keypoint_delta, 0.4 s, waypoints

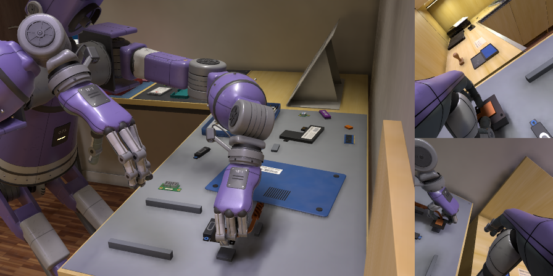R -159 295 589, 0 100 0, 82 0 -58, 96, tips 15 -12 123, 21 106 124, 4 106 125, -13 107 122. L 19 471 625, 0 100 0, 33 0 94, 9, tips 18 -30 107, 18 -64 108, 6 -44 69, -10 -41 61. Base. Camera 514, -2 39 92, 100 5 0

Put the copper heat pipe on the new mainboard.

R500500500 L503497517498501492504500509t501482490i503516491m500500499r500500499 B500500500
